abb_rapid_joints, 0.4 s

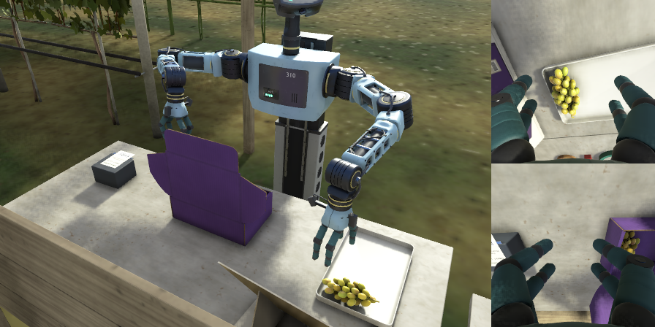R joints 85 81 -78 130 88 -90 -42, 395 -294 199, 15 0 -99, 0 100 0, 49, tips 19 -33 131, 19 33 131, -19 33 131, -19 -33 131. L joints 98 48 -112 65 98 -74 1, 590 379 126, 8 4 -100, -96 26 -7, 102, tips 19 59 131, 19 -59 131, -19 -59 131, -19 59 131. Torso joints 695. Base. Camera 1341 543 856, -73 -42 -53, -49 87 -1
T_ROB_R: MoveAbsJ [85.5,81.5,-78.3,130.0,87.7,-90.2,-41.6], vmax, fine, tool0;
T_ROB_R: g_MoveTo 49.2;
T_ROB_R: Set_thumb [18.8,-32.8,131.0];
T_ROB_R: Set_index [18.6,32.5,131.0];
T_ROB_R: Set_middle [-18.6,32.9,131.2];
T_ROB_R: Set_ring [-18.6,-33.2,131.1];
T_ROB_L: MoveAbsJ [98.3,47.7,-111.8,65.1,98.1,-74.3,1.1], vmax, fine, tool0;
T_ROB_L: g_MoveTo 102.3;
T_ROB_L: Set_thumb [19.0,59.3,130.7];
T_ROB_L: Set_index [18.6,-59.2,131.0];
T_ROB_L: Set_middle [-18.6,-58.9,130.8];
T_ROB_L: Set_ring [-18.6,58.9,131.2];
Set_torso [695.5];
Set_base [0.0,0.0,0.0];

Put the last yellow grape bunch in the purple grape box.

T_ROB_R: MoveAbsJ [85.3,81.5,-78.4,130.0,87.5,-90.0,-41.6], vmax, fine, tool0;
T_ROB_R: g_MoveTo 49.9;
T_ROB_R: Set_thumb [18.8,-33.3,130.6];
T_ROB_R: Set_index [18.6,32.6,130.3];
T_ROB_R: Set_middle [-18.6,33.0,130.5];
T_ROB_R: Set_ring [-18.6,-33.1,131.2];
T_ROB_L: MoveAbsJ [97.4,48.2,-112.6,59.4,95.9,-66.8,5.4], vmax, fine, tool0;
T_ROB_L: g_MoveTo 101.7;
T_ROB_L: Set_thumb [19.0,59.1,130.2];
T_ROB_L: Set_index [18.6,-58.7,130.5];
T_ROB_L: Set_middle [-18.6,-59.0,130.8];
T_ROB_L: Set_ring [-18.6,59.3,131.1];
Set_torso [696.9];
